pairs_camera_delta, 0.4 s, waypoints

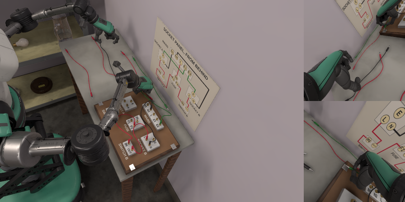R -53 -47 1071, -11 54 83, 80 -45 40, 0, tips 18 36 107, 19 53 108, 7 45 63, -10 43 57, -22 41 51. L -231 -301 1113, -11 57 82, -99 -1 -12, 37, tips 15 -11 112, 15 -82 114, 7 -43 74, -10 -40 66, -21 -39 60. Base. Camera 900, 10 -57 -82

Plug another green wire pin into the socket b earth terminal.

R: position x=+5 y=+30 z=-6 rotation rx=+0.3 ry=-1.2 rz=-1.5 thumb thumb_x=+1 thumb_y=+7 thumb_z=-4 index index_x=+1 index_y=-7 index_z=-4 ring ring_x=+0 ring_y=+0 ring_z=+0 little little_x=+0 little_y=+0 little_z=+1 | L: position x=+0 y=+0 z=+0 thumb thumb_x=+0 thumb_y=+0 thumb_z=+1 middle middle_x=+0 middle_y=+0 middle_z=-1 ring ring_x=+0 ring_y=+0 ring_z=+0 little little_x=+1 little_y=+0 little_z=-1 | base forward=+0 left=+0 turn_left=+0.0
